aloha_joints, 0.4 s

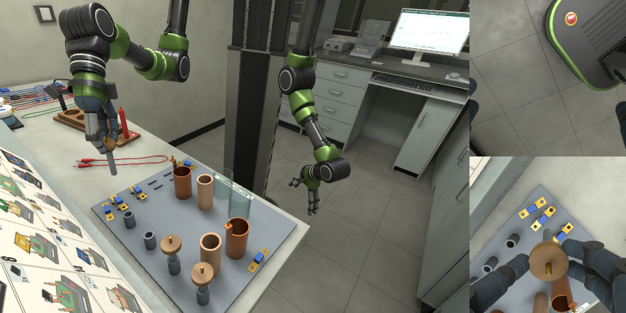R joints -5 17 104 16 -83 159, 604 -144 1046, 1 0 -100, -87 -49 -1, 29, tips 0 -24 145, 12 22 147, -12 23 147. L joints 46 -12 69 -1 -106 -1, 166 315 674, -11 -10 -99, -69 -71 15, 126, tips 0 75 145, 12 -74 147, -12 -74 147. Torso joints 733. Base. Camera 942 280 1337, -79 -27 -56, -36 93 6
[0.809, -0.206, 1.211, -0.019, -1.850, -0.009, 1.00, 0.000, 0.075, 0.145, 0.012, -0.074, 0.147, -0.012, -0.074, 0.147, -0.090, 0.298, 1.809, 0.271, -1.445, 2.775, 0.23, 0.000, -0.024, 0.145, 0.012, 0.022, 0.147, -0.012, 0.023, 0.147, 0.733, 0.000, 0.000, 0.000]

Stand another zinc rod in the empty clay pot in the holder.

[0.808, -0.205, 1.210, -0.019, -1.850, -0.008, 1.00, 0.000, 0.075, 0.145, 0.012, -0.074, 0.147, -0.012, -0.074, 0.147, 0.117, 0.143, 2.079, 0.312, -1.584, 2.747, 0.12, 0.000, -0.013, 0.141, 0.012, 0.012, 0.144, -0.012, 0.013, 0.144, 0.733, 0.000, 0.000, 0.000]
